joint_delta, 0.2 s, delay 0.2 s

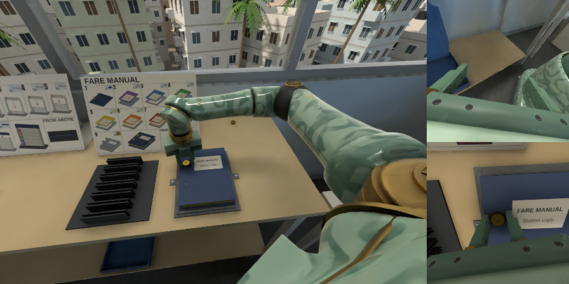R joints 90 41 -90 99 -131 102 47, 514 -198 855, 0 0 -100, -35 -94 0, 31. L joints 4 38 -19 73 131 -71 88, 361 246 615, 21 -85 -48, -97 -25 2, 110. Torso joints 264. Base. Head -37 43. Camera 163 -50 1303, 58 -44 -69, -61 -80 0

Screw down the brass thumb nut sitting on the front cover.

R554496428497561445028500 B500500500
